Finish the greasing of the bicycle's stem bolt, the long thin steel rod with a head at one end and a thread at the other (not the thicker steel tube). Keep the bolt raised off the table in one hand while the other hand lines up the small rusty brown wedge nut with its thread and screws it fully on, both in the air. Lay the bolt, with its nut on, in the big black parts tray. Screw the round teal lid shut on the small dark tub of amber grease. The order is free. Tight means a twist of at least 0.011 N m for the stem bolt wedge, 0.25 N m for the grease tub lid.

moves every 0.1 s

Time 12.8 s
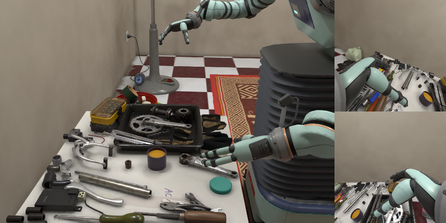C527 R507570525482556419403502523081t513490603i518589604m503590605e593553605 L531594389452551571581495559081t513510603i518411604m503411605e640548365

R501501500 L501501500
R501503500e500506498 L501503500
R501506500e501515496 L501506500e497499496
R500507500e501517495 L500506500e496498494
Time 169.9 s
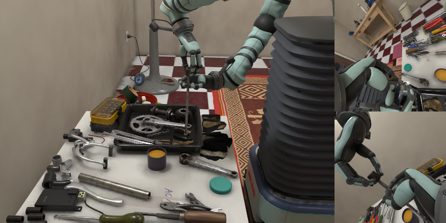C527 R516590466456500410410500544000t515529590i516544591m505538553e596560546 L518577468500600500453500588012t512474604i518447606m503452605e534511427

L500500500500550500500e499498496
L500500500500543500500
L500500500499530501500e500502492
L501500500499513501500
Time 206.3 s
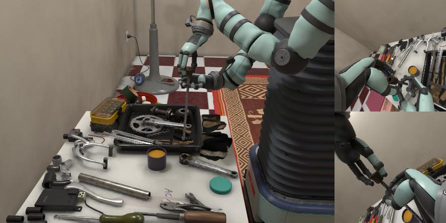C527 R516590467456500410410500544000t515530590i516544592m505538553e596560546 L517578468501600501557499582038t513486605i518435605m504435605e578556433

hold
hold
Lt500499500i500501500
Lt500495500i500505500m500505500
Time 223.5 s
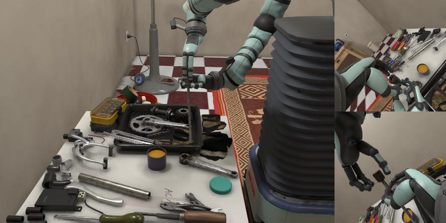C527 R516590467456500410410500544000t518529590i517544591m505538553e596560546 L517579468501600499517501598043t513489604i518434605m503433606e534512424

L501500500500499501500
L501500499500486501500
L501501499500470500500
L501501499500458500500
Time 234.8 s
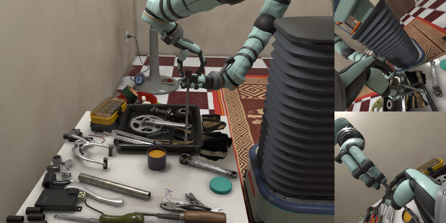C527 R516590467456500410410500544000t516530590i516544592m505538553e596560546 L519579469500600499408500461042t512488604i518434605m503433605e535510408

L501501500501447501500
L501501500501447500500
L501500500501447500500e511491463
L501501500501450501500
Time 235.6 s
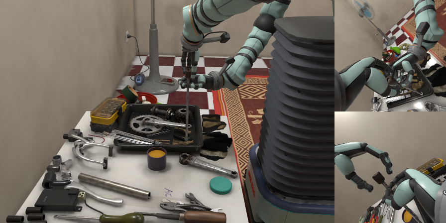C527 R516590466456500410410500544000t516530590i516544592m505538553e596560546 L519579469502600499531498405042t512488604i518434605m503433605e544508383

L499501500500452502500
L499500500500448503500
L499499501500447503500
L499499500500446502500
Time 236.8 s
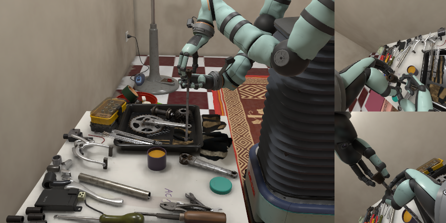C527 R516590467456500410410500544000t516530590i516544592m505538553e596560546 L518579469501600501558499581042t512488604i518434605m503433605e578556433

hold
L500500499499500501500
Lt500499500
Lt500494500i500504500m500504500
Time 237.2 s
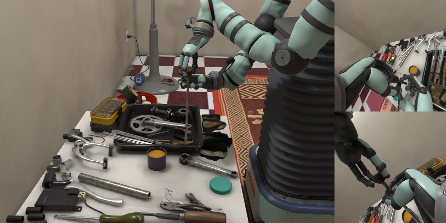C527 R516590467456500410410500544000t516530590i516544592m505538553e596560546 L518579469500600500556500583042t512488604i518434605m503433605e579556434

L500501499
L499501499i500504500m500505500
Rt500509495 L498501499t500496500i500504500m500504500
Lt500496500i500504500m500504500
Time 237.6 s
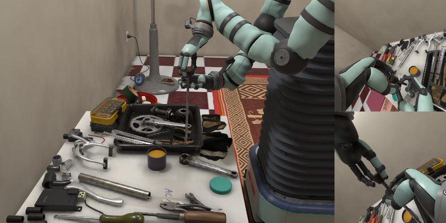C527 R516590467456500410410500544000t516530590i516544592m505538553e596560546 L517579468500600500556500583031t513482604i518438605m503439605e578556434

Lm500504500
L501500500t500496500i500504500m500504500
Lt500496500m500504500
Lt500496500i500503500m500504500
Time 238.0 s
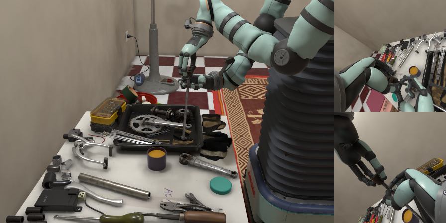C527 R516590467456500410410500544000t515530590i516544592m505538553e596560546 L517579468500600500556500583022t513478604i518443605m503443605e578556434

Lt500496500i500503500m500504500
L500501500500510500500t500496500i500503500m500504500e496500488
L500500500500525500500t500501500i500503500m500504500
L500500500500538500500t500501500i500503500m500499500
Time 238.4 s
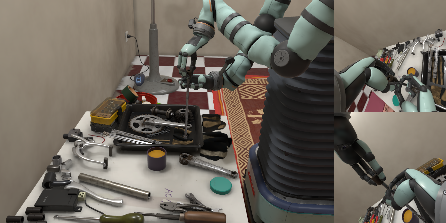C527 R516590467456500410410500544000t515530590i516544592m505538553e596560546 L517579469500600499570501571017t513476605i518446605m503447605e575556427

L500501501500548500500i500503501
L501501500500553499500i500503501
L502501499501554498500i500504500
L502500500501554498500i500507500
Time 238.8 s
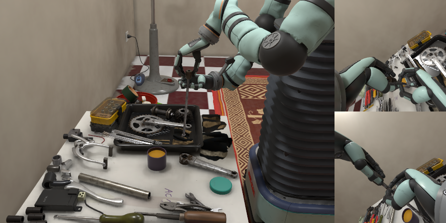C527 R516590466456500410410500544000t515530590i516544592m505538553e596560546 L517580469499600499600501503017t513477605i518450606m503446605e559541397

L502499500501554499500i500506500
L501500500501554499500i499507500
L501500499501554498500t500493498i499503498m500501499
L502500499501553498500t501486497i499506497m500503499
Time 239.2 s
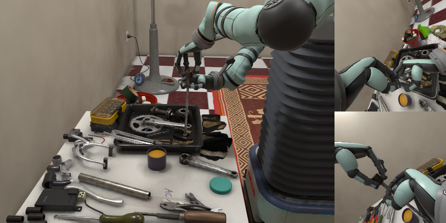C527 R516590466456500410410500544000t515530590i516544592m505538553e596560546 L518580469500600498570499429015t513477605i518455606m503446605e551523382

L501499499501550499500t502481494i499508495m500505498
L499499499501548499500t501485495i499508496
L498499499501546499500t500489496m500508497
L498499499501546499500t500491497m500505499
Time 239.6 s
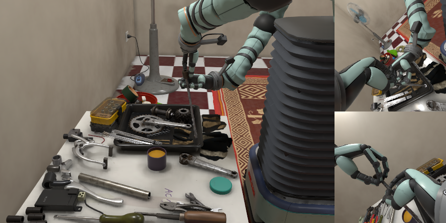C527 R516590466456500410410500544000t516530590i516545592m505538553e596560546 L518580469500600498504498400002t515468603i517459603m503447604e543508384

L500499500501550499500
L501498501501553499500t500490496i500506498m501505499
L501499501501554499500t500489496
L501499501500554499500
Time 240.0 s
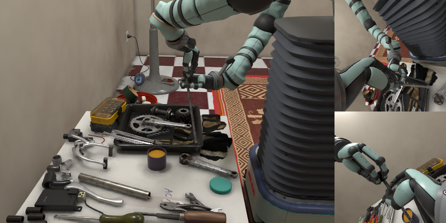C527 R516590466456500410410500544000t516531589i516545592m505538553e596560546 L518580468500600500433500426001t515467603i517459604m504449605e538512397

Rt499507497i502490494 L500499500500554500500i500507497m500505498e487496548
L500500500500554500500i500508497
L500500500499554500500t500490497m500503499
L500499500499554500500
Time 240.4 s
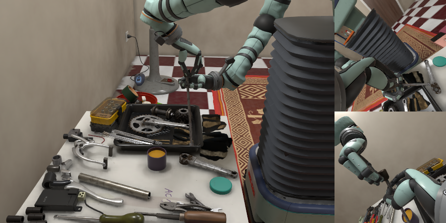C527 R516590467456500410410500544000t515532588i516545592m505538553e596560546 L518580468500600500400500498000t514465602i518459604m504452604e534511416

L499499500500554500500t501490496i499509496
Rt501507498i501493496 L500500500500554501500t501490496i499510496m500502500
Ri501493496 L500500500499554501500e499493520
Rt501508497 L500500500499554501500t500503502i500500501m500499502
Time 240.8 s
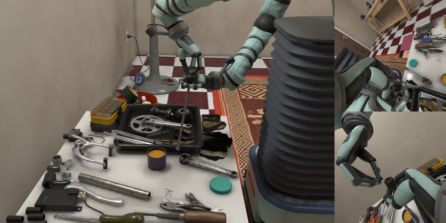C527 R516590466456500410410500544000t514533589i517541591m505538552e596560546 L518579468500600501430500571000t513465603i519459605m504455603e534510427

L499500500499554500500t500500502m500501502
L499501500499552500500m500502501
Rt502508496 L500501501500546500500t500496501m500504501
L500500501500535501500t501495498i499503498m500501499
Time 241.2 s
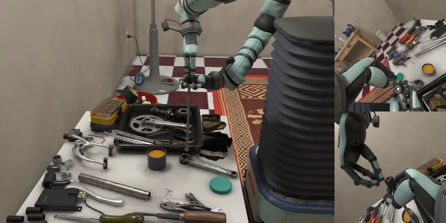C527 R516590467456500410410500544000t514534589i517541591m505538552e596561546 L517579468501600500500500600000t512466605i518458605m504456605e534512426

L501500500500517501500t501495498i499503499m500501499
Lt501497499i500501500
Lt502494498i500502499m500501500
L501500500500500500500
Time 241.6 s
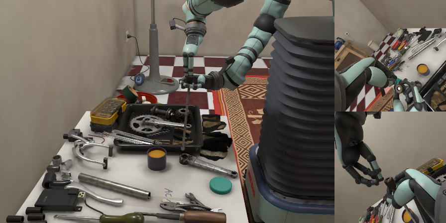C527 R516590467456500410410500544000t514534589i517541591m505538552e596561546 L517579468500600500515500599000t512465605i518459605m504457605e535513424

hold
hold
Lt501495499i500501500
hold
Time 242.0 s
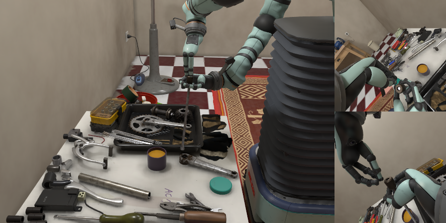C527 R516590466456500410410500544000t514534589i517541591m505538552e596561546 L517579468500600500516500599000t511466605i518460605m504457605e535513424

hold
Lt501497499i500501500
hold
hold
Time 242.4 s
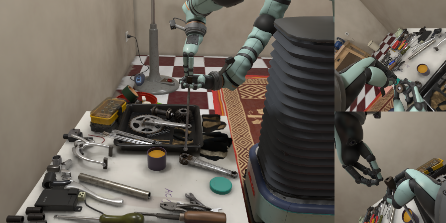C527 R516590466456500410410500544000t514534589i517541591m505538552e596561546 L517579468500600500516500599000t511465605i518458605m504457605e535513424

hold
hold
Lt501496499
hold
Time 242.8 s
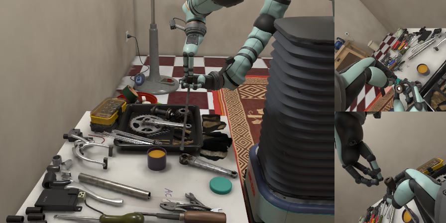C527 R516590466456500410410500544000t514534589i517541591m505538552e596561546 L517579468500600500516500599000t511465605i518459605m504457605e535513424

hold
Lt501497499
hold
hold
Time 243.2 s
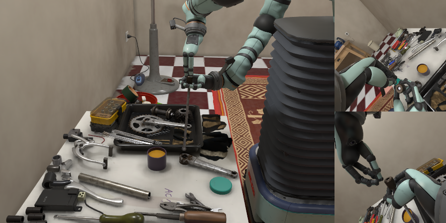C527 R516590466456500410410500544000t514534589i517541591m505538552e596561546 L517579468500600500516500599000t511465605i518459605m504457605e535513424

hold
Lt501496499
hold
hold
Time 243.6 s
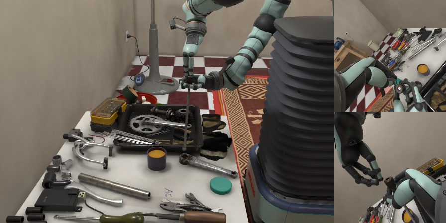C527 R516590466456500410410500544000t514534589i517541591m505538552e596561546 L517579468500600500516500599000t511465605i518459605m504457605e535513424

hold
Lt501497499
hold
hold
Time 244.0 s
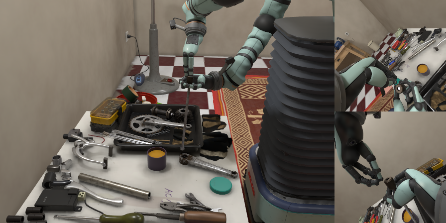C527 R516590466456500410410500544000t514534589i517541591m505538552e596561546 L517579468500600500516500599000t511465605i518459605m504457605e535513424

hold
Lt501496499
hold
hold
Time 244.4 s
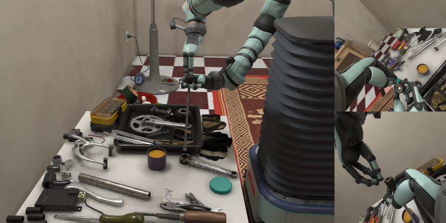C527 R516590466456500410410500544000t514534589i517541591m505538552e596561546 L517579468500600500516500599000t511465605i518459605m504457605e535513424

hold
Lt501497499
hold
hold
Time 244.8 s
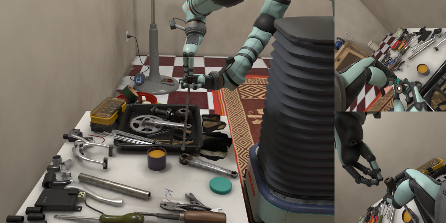C527 R516590466456500410410500544000t514534589i517541591m505538552e596561546 L517579468500600500516500599000t511465605i518459605m504457605e535513424

hold
hold
Lt501496499
hold
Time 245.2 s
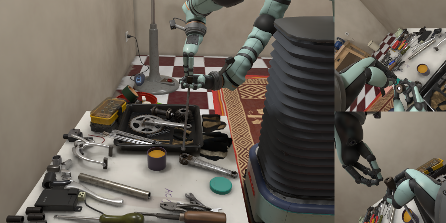C527 R516590466456500410410500544000t514534589i517541591m505538552e596561546 L517579468500600500516500599000t511465605i518459605m504457605e535513424

hold
hold
Lt501497499
hold
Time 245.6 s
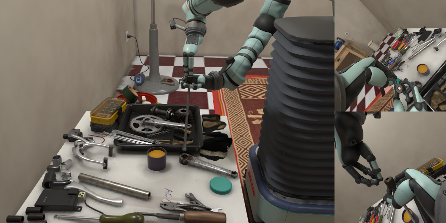C527 R516590466456500410410500544000t514534589i517541591m505538552e596561546 L517579468500600500516500599000t511465605i518459605m504457605e535513424

hold
hold
hold
Lt501496499
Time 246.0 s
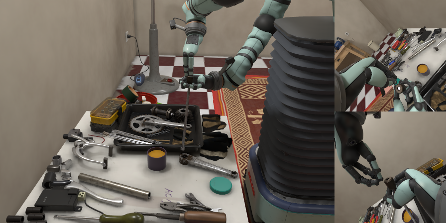C527 R516590466456500410410500544000t514534589i517541591m505538552e596561546 L517579468500600500516500599000t511465604i518459605m504457605e535513424

hold
hold
hold
Lt501497499
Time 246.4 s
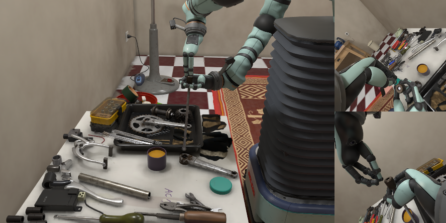C527 R516590466456500410410500544000t514534589i517541591m505538552e596561546 L517579468500600500516500599000t511465605i518459605m504457605e535513424

hold
hold
hold
hold
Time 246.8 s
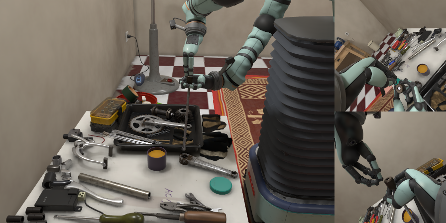C527 R516590466456500410410500544000t514534589i517541591m505538552e596561546 L517579468500600500516500599000t511465604i518459605m504457605e535513424

hold
hold
Lt501496499
hold
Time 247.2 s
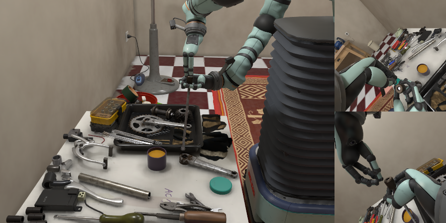C527 R516590466456500410410500544000t514534589i517541591m505538552e596561546 L517579468500600500516500599000t511465604i518459605m504457605e535513424

hold
hold
Lt501497499
hold
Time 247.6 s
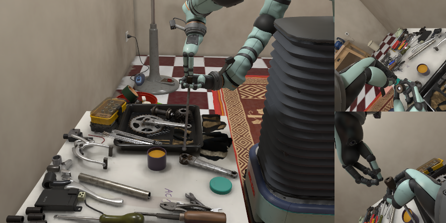C527 R516590466456500410410500544000t514534589i517541591m505538552e596561546 L517579468500600500516500599000t511465605i518459605m504457605e535513424

hold
hold
hold
hold
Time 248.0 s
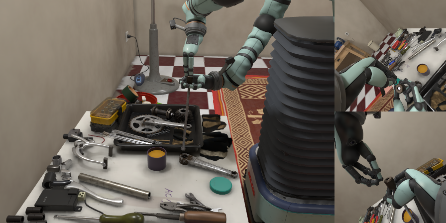C527 R516590466456500410410500544000t514534589i517541591m505538552e596561546 L517579468500600500516500599000t511465604i518459605m504457605e535513424

hold
hold
hold
hold
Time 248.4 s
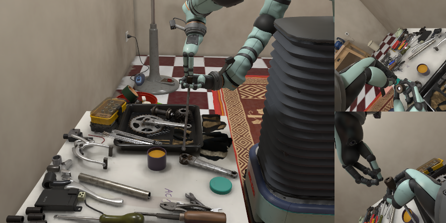C527 R516590466456500410410500544000t514534589i517541591m505538552e596561546 L517579468500600500516500599000t511465604i518459605m504457605e535513424

hold
hold
hold
Lt502496499i499502499
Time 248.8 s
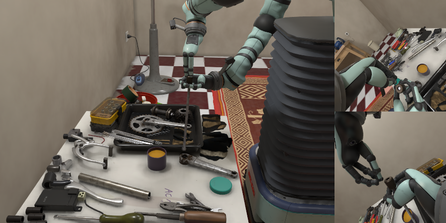C527 R516590466456500410410500544000t514534589i517541591m505538552e596561546 L517579468500600500516500599000t511465604i518459605m504457605e535513424

hold
hold
Lt501496499
hold
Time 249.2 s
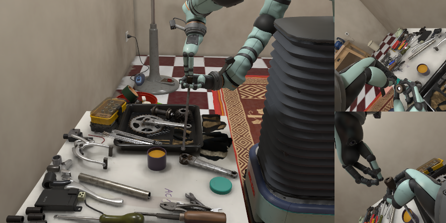C527 R516590466456500410410500544000t514534589i517541591m505538552e596561546 L517579468500600500516500599000t511466605i518460605m504457605e535513424

hold
Lt502496498i501500500
hold
Li500499500
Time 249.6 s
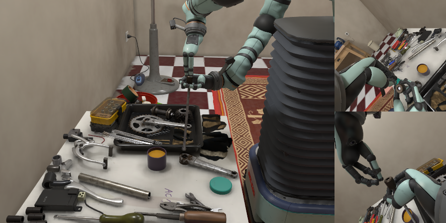C527 R516590466456500410410500544000t514534589i517541591m505538552e596561546 L517579468500600500516500599000t511466604i518460605m504457605e535513424

hold
Lt501496499
Li500499500
L501498500t501502500i501492502m500496501
